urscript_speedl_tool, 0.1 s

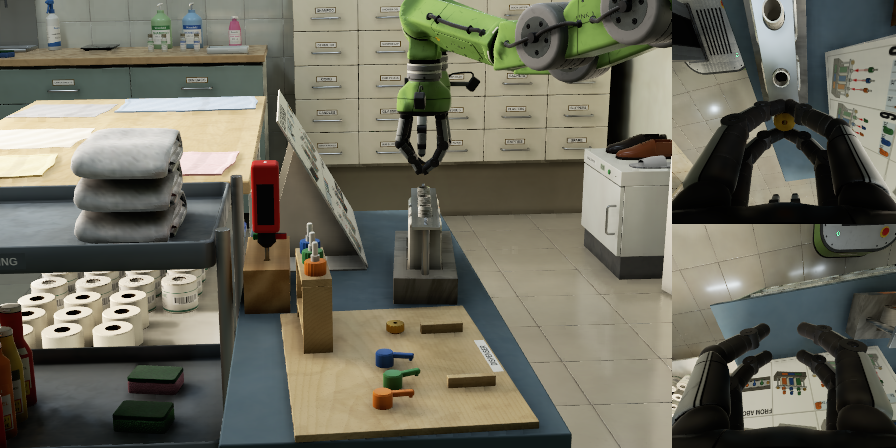R 181 349 1899, 0 100 0, -9 0 -100, 30, tips 18 -23 147, 18 23 147, -18 23 147, -18 -23 147. L 150 346 1705, 0 100 -2, -98 1 21, 0, tips 19 6 146, 18 -4 146, -18 -5 145, -18 6 146. Base. Camera 519, 0 26 97, 100 1 0

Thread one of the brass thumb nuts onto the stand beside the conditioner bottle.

speedl(in_tool([0.000, 0.000, 0.000, 0.00, 0.00, 0.00]), a=5) # right
rq_move(194) # right
set_thumb([0.000, 0.000, 0.000]) # right
set_index([0.000, 0.000, 0.000]) # right
set_middle([0.000, 0.000, 0.000]) # right
set_ring([0.000, 0.000, 0.000]) # right
speedl(in_tool([-0.017, 0.008, 0.010, 0.00, 0.00, 0.00]), a=5) # left
rq_move(255) # left
set_thumb([0.000, 0.000, 0.000]) # left
set_index([0.000, 0.000, 0.000]) # left
set_middle([0.000, 0.000, 0.000]) # left
set_ring([0.000, 0.000, 0.000]) # left
set_base([0.000, 0.000, 0.00])
